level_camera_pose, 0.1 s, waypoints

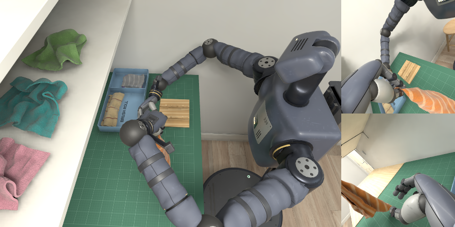R -90 889 667, 31 27 -91, -95 0 -32, 24, tips 15 28 124, 23 66 125, 6 66 125, -10 41 65, -21 39 60. L -43 712 490, -3 98 20, -47 16 -87, 0, tips 11 -39 125, 23 -45 124, 7 -50 126, -10 -43 56, -22 -42 51. Base. Camera 1840, 0 78 63, 100 0 0
R477722417531527409405500468024t500500500i500500500m500500500r500500500l500500500 L489678372497598520453516413000t500500500i500500500m500500500r500500500l500500500 B500500500

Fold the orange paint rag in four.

R478722416535526410407500463023t499501500m500498500l501500500 L490678373500598519439515422000t505482494i498504498m499507496
